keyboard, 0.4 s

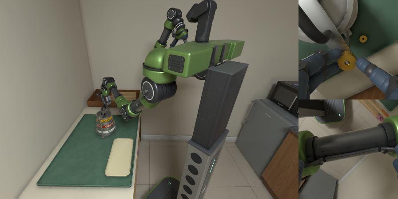R 209 183 1011, 0 100 0, -71 0 70, 126, tips 0 -75 146, 12 74 147, -12 74 147. L -361 652 1105, 0 100 0, -78 0 62, 21, tips 0 19 146, 12 -18 146, -12 -19 147. Base. Camera 1697, 2 48 88, 100 -3 0

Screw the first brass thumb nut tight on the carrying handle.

L> a1 s2 q39 z2
